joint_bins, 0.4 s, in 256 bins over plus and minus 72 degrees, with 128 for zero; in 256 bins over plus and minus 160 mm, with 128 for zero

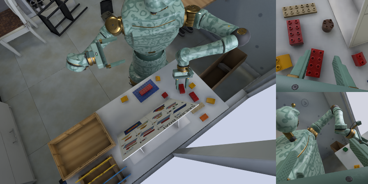R joints 75 52 -8 109 -62 101 -48, 428 -209 355, -26 96 -11, 94 22 -27, 110. L joints 126 39 -108 133 -152 94 70, 543 134 55, 57 -2 -82, -3 -100 0, 46. Torso joints 114. Base. Camera 897 -127 942, -38 -2 -93, 11 99 -7

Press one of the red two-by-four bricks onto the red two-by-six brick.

128 128 128 128 128 128 128 255 127 130 127 128 127 127 127 107 128 128 128 128
